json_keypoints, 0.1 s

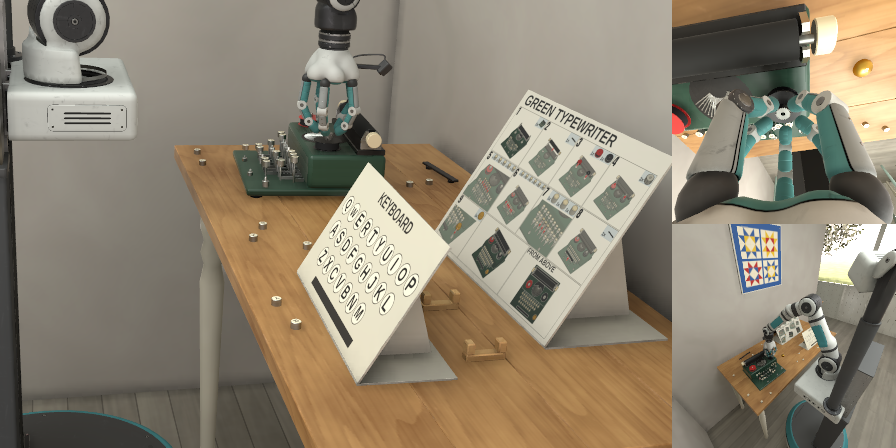R 537 70 132, 0 0 -100, -91 -40 0, 29, tips 0 -24 146, 21 -8 146, 14 17 146, -11 19 146, -23 -6 146. Base. Camera 29 -1715 580, 27 90 -33, 96 -27 7
{"arm": {"points": [537.4, 69.7, 252.4, 559.5, 79.8, 132.3, 514.6, 59.9, 132.5], "thumb": [0.0, -23.6, 146.4], "index": [21.3, -8.2, 146.0], "middle": [14.0, 17.4, 146.2], "ring": [-10.9, 18.8, 146.4], "little": [-22.6, -6.4, 146.3]}, "base": [0.0, 0.0, 0.000]}

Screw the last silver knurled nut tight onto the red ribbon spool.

{"arm": {"points": [537.2, 70.3, 267.5, 559.4, 80.4, 147.4, 514.2, 60.2, 147.5], "thumb": [0.0, -23.6, 146.1], "index": [22.3, -8.0, 146.2], "middle": [13.7, 17.8, 146.6], "ring": [-12.6, 18.8, 146.4], "little": [-23.2, -6.4, 146.3]}, "base": [0.0, 0.1, 0.000]}
